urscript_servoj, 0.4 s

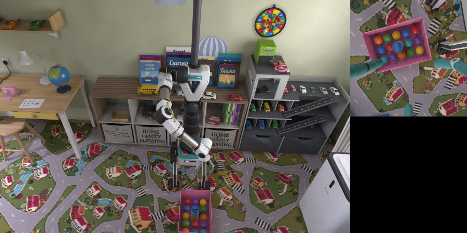R joints 85 3 -126 74 -86 53 118, 467 84 655, -1 -1 -100, -69 72 0, 100, tips 0 -57 200, 49 28 200, -49 28 200. Torso joints 340. Base. Camera 1613 -65 2213, -75 -4 -66, -5 100 0
servoj([1.4880, 0.0481, -2.2047, 1.2873, -1.5096, 0.9318, 2.0675])
rq_move(109)
set_thumb([0.000, -0.057, 0.200])
set_index([0.049, 0.028, 0.200])
set_middle([-0.049, 0.028, 0.200])
set_torso([0.340])
set_base([0.000, 0.000, 0.0000])

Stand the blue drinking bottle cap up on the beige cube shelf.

servoj([1.2630, 0.0097, -2.1904, 0.9197, -1.5092, 0.8727, 1.7027])
set_base([0.000, 0.000, -0.0001])
